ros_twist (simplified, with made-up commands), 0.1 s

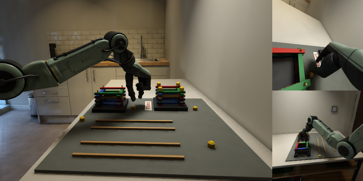R 624 350 63, 0 -1 -100, 72 70 0, 11, tips 19 35 149, 21 77 150, 8 53 89, -13 48 79. Base. Camera 605 -366 284, 2 96 -26, 100 -3 -2

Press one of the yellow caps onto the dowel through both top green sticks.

twist: {linear: {x: -0.018, y: -0.049, z: 0.001}, angular: {x: -0.02, y: -0.03, z: 1.06}}
gripper: {position: 0.011}
thumb: {thumb_x: 0.000, thumb_y: 0.000, thumb_z: 0.000}
index: {index_x: 0.000, index_y: 0.000, index_z: 0.000}
middle: {middle_x: 0.000, middle_y: 0.000, middle_z: 0.000}
ring: {ring_x: 0.000, ring_y: 0.000, ring_z: 0.000}
cmd_vel: {linear: {x: 0.000, y: 0.000}, angular: {z: 0.00}}
